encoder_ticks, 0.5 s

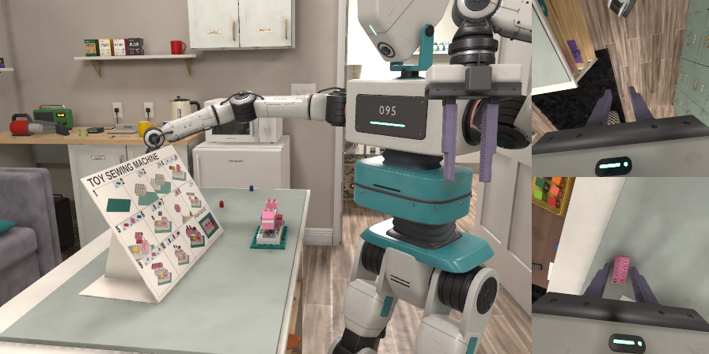R joints 94 62 -121 45 -68 72 97, 475 -624 849, 0 0 -100, -89 47 0, 49. L joints 134 65 -97 121 -69 110 -81, 354 312 1141, 15 13 -98, -68 73 -1, 41. Torso joints 367. Base. Camera 999 647 1303, -58 -78 -24, -80 60 -2
3117,2751,670,2562,1270,2871,3153,49,3570,2789,940,3423,1266,3296,1126,41,367,0,0,2048

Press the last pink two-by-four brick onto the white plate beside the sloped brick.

3118,2751,669,2562,1270,2871,3157,12,3570,2789,940,3422,1266,3296,1126,41,367,0,0,2048
